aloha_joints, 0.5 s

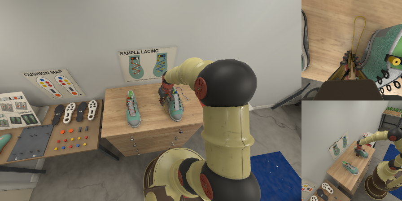R joints 0 -5 44 97 4 41 -19, 518 15 1006, 6 4 -100, 28 -96 -2, 2. Torso joints 250. Camera 46 188 1731, 57 -9 -82, -16 -99 1
[0.006, -0.089, 0.766, 1.698, 0.070, 0.709, -0.337, 0.01, 0.250]

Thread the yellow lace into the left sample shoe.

[0.129, -0.332, 0.806, 1.862, 0.280, 0.674, -1.298, 0.00, 0.250]
